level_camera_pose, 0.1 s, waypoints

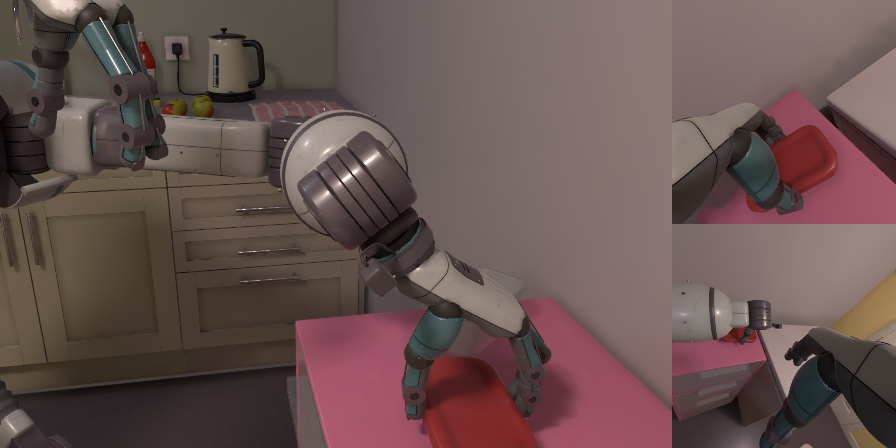R -213 129 543, 0 100 0, 83 0 -56, 119, tips 21 -14 152, 30 130 154, 6 130 155. L 138 405 536, 0 100 1, -99 0 -12, 90, tips 21 -4 153, 30 -115 155, 6 -116 154. Camera 1334, 0 37 93, 100 -1 0
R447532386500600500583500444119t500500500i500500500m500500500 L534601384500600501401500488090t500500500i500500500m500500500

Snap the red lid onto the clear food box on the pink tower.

L537586394500600500401500512076t502465497i500523500m500512499
